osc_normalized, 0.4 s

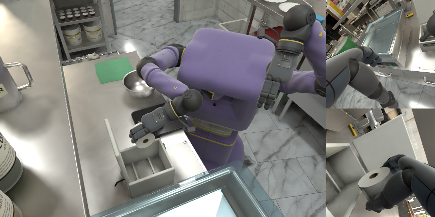R 693 -162 170, 6 -51 -86, 79 -50 35, 63, tips 16 2 106, 26 80 107, 7 80 107. L 542 164 354, 0 0 -100, -100 0 0, 83, tips 17 11 104, 26 -92 107, 7 -92 107. Camera 1113 85 798, -64 -27 -72, -39 92 0

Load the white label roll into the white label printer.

[0.032, 0.015, -0.008, 0.006, 0.003, 0.000, -0.16, 0.000, 0.000, 0.000, 0.000, 0.000, 0.000, 0.000, 0.000, 0.000, 0.003, 0.000, -0.001, 0.000, 0.000, 0.000, -1.00, 0.000, 0.000, 0.000, 0.000, 0.000, 0.000, 0.000, 0.000, 0.000]
